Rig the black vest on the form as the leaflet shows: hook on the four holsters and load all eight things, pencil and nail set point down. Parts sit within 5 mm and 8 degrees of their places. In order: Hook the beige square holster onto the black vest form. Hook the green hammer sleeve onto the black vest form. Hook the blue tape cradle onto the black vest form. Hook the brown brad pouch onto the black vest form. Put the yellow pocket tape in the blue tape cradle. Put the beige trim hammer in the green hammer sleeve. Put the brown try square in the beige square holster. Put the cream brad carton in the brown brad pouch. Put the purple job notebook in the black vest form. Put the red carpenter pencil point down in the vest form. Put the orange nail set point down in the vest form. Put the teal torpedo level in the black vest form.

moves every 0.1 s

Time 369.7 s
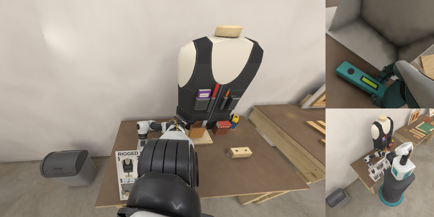C540 R471694352501600500506500400026t515526624i523567626m506567625r490540562l479539556e517608335 E420539

R489466499502498494500r500500497
R479460497504497492500r500500497l500500498
R469457496505497493500m500489495r500501497l500500498
R463458495506498496500
R460458494507499499500t502526491r500501498l500501498
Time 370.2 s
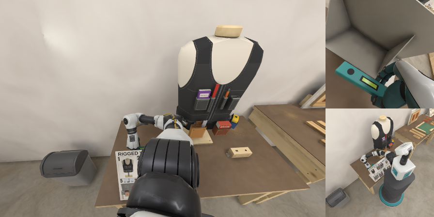C540 R458674351510599509511508401026t515525624i523567625m506567625r490541558l479539553e513602340 E420539

R460458493508500501500
R461458493508501503500
R461459491507501505500t502525492r499501499l500501499
R462459490508501506500
R463458487508501507500
